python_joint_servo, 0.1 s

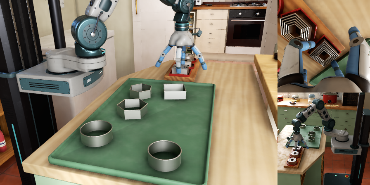R joints 18 -59 25 103 0 52 131, 516 204 56, 1 0 -100, -1 -100 0, 79, tips 0 -49 157, 104 0 152, 0 49 158, -105 0 152. Torso joints 581. Base. Camera 673 -891 383, -29 88 -38, 95 30 -3
arm.servo_j([0.321, -1.033, 0.439, 1.791, 0.005, 0.908, 2.284])
arm.gripper.move(0.079)
arm.move_thumb(0.000, -0.049, 0.157)
arm.move_index(0.104, 0.000, 0.152)
arm.move_middle(0.000, 0.049, 0.158)
arm.move_ring(-0.105, 0.000, 0.152)
torso.move(0.581)
base.move(0.000, 0.000, 0.000)

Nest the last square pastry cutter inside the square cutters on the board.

arm.gripper.move(0.082)
arm.move_thumb(0.000, -0.051, 0.157)
arm.move_index(0.121, 0.000, 0.141)
arm.move_middle(0.000, 0.050, 0.158)
arm.move_ring(-0.119, 0.000, 0.142)
